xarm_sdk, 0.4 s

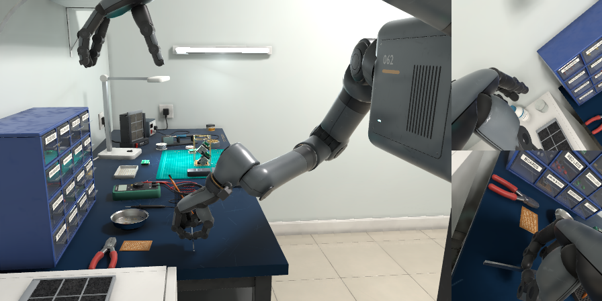R 484 -237 29, 0 -2 -100, 93 -36 0, 0, tips 17 37 107, 24 51 108, 6 44 66, -13 41 59. L 598 -102 446, 0 0 -100, -100 0 0, 96, tips 17 13 122, 29 -106 123, 6 -107 125, -18 -107 121. Camera 491 606 454, -10 -97 -24, -100 10 1
right.set_servo_cartesian([484.2, -236.5, 28.6, 179.8, 1.0, 68.8])
right.set_gripper_position(0)
right.move_thumb(17.4, 36.6, 107.0)
right.move_index(24.3, 51.4, 108.2)
right.move_middle(5.6, 44.1, 65.6)
right.move_ring(-13.4, 41.2, 58.5)
left.set_servo_cartesian([598.2, -101.6, 446.3, 180.0, 0.0, -90.0])
left.set_gripper_position(850)
left.move_thumb(16.8, 12.6, 122.0)
left.move_index(29.1, -106.0, 123.5)
left.move_middle(5.6, -106.9, 124.6)
left.move_ring(-18.0, -107.0, 121.0)

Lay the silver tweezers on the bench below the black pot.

right.set_servo_cartesian([484.2, -236.6, 33.3, 179.9, 1.0, 68.8])
right.move_thumb(17.6, 39.2, 106.1)
right.move_index(24.3, 48.4, 107.2)
right.move_middle(5.6, 44.1, 65.9)
right.move_ring(-13.3, 42.0, 57.8)
left.set_servo_cartesian([598.1, -101.6, 446.2, 180.0, 0.0, -90.0])
